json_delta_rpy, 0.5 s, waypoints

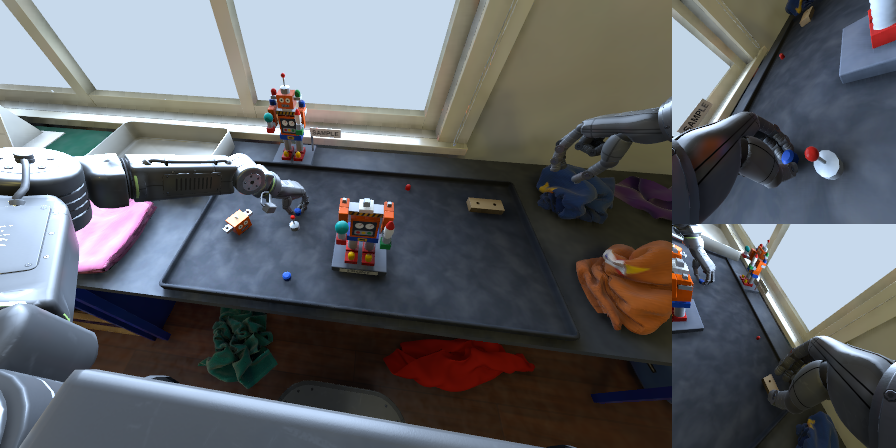R 499 -324 283, 0 0 -100, 87 50 0, 19, tips 13 23 104, 20 55 106, 5 55 105, -8 34 55, -18 33 50. L 570 183 20, 0 0 -100, -72 70 0, 12, tips 13 -28 103, 20 -53 105, 5 -52 104, -8 -34 53, -17 -33 48. Base. Camera 128 10 553, 61 9 -79, 14 -99 0

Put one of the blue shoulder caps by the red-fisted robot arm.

{"right": {"position": {"x": -0.2, "y": -0.1, "z": 0.3}, "grip": 0.23, "thumb": {"thumb_x": 0.2, "thumb_y": 0.7, "thumb_z": -0.4}, "middle": {"middle_x": -0.1, "middle_y": -0.2, "middle_z": -0.1}, "ring": {"ring_x": 0.0, "ring_y": 0.0, "ring_z": -0.8}, "little": {"little_x": 0.3, "little_y": 0.0, "little_z": -0.8}}, "left": {"position": {"x": -35.7, "y": -47.1, "z": 102.9}, "grip": 0.00, "thumb": {"thumb_x": 0.9, "thumb_y": -11.7, "thumb_z": -3.8}, "index": {"index_x": -1.1, "index_y": 7.9, "index_z": -2.9}, "middle": {"middle_x": 0.6, "middle_y": 6.5, "middle_z": -2.4}, "ring": {"ring_x": -1.0, "ring_y": 0.0, "ring_z": -2.7}, "little": {"little_x": -0.2, "little_y": 0.1, "little_z": -3.1}}, "base": {"forward": -0.1, "left": 0.0, "turn_left": 0.0}}
